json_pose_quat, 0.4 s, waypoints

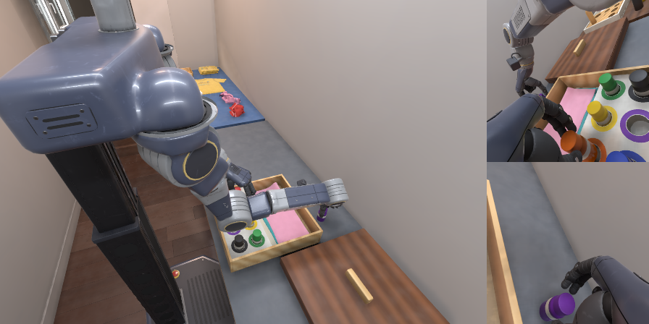R 560 -116 59, 0 0 -100, 79 61 0, 44, tips 15 18 124, 24 76 125, 7 76 125, -10 40 66, -21 40 59. L 272 6 124, 11 -13 -99, -69 71 -17, 22, tips 15 -28 124, 23 -65 125, 6 -65 125, -10 -43 56, -22 -42 50. Base. Camera 64 -524 750, 29 72 -63, 93 -38 -1
{"right": {"position": [0.560, -0.116, 0.059], "rotation": [0.001, 0.443, 0.897, -0.001], "gripper": 0.044, "thumb": [0.015, 0.018, 0.124], "index": [0.024, 0.076, 0.125], "middle": [0.007, 0.076, 0.125], "ring": [-0.010, 0.040, 0.066], "little": [-0.021, 0.040, 0.059]}, "left": {"position": [0.272, 0.006, 0.124], "rotation": [0.030, -0.375, 0.923, -0.080], "gripper": 0.022, "thumb": [0.015, -0.028, 0.124], "index": [0.023, -0.065, 0.125], "middle": [0.006, -0.065, 0.125], "ring": [-0.010, -0.043, 0.056], "little": [-0.022, -0.042, 0.050]}, "base": [0.000, 0.000, 0.000]}

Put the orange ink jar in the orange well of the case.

{"right": {"gripper": 0.043, "ring": [-0.010, 0.040, 0.065]}, "left": {"position": [0.272, 0.006, 0.120], "gripper": 0.008, "thumb": [0.016, -0.039, 0.121], "index": [0.023, -0.060, 0.124], "middle": [0.006, -0.060, 0.123], "little": [-0.021, -0.041, 0.051]}, "base": [0.001, 0.000, 0.000]}
